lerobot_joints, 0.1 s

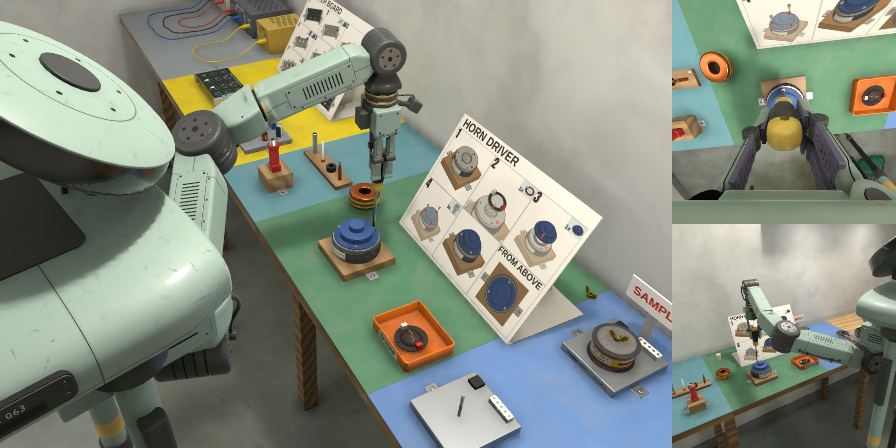R joints -59 109 75 78 74 107 -2, 758 165 232, 1 0 -100, -37 -93 0, 31. Torso joints 617. Base. Camera -5 -594 924, 51 60 -62, 76 -65 0
{"j1.pos": -58.6, "j2.pos": 108.7, "j3.pos": 75.3, "j4.pos": 77.5, "j5.pos": 74.4, "j6.pos": 107.4, "j7.pos": -2.3, "grip.pos": 26, "t1.pos": 616.9, "forward.pos": 0.0, "left.pos": 0.0, "turn_left.pos": 0.0}

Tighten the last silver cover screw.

{"j1.pos": -58.8, "j2.pos": 108.6, "j3.pos": 75.4, "j4.pos": 77.6, "j5.pos": 74.0, "j6.pos": 107.4, "j7.pos": 27.3, "grip.pos": 0, "t1.pos": 615.9, "forward.pos": 0.0, "left.pos": 0.0, "turn_left.pos": 0.0}
